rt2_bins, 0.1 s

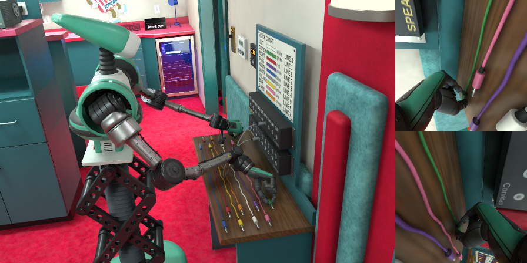R 570 -259 812, 0 -72 -70, 100 0 1, 1, tips 15 36 123, 16 60 124, 7 44 67, -10 40 59, -21 39 54. L 572 353 813, 8 71 -70, -99 10 -1, 2, tips 15 -35 124, 15 -60 127, 6 -44 74, -10 -40 66, -22 -39 59. Base. Camera 217 -1347 1638, 8 91 -41, 99 -13 -8

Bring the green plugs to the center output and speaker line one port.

0 128 128 129 128 128 128 254 128 128 128 128 128 128 128 128 127 128 128 128 128 128 128 128 128 129 128 128 128 255 129 126 127 128 130 127 128 128 128 128 128 128 128 128 128 128 128 128
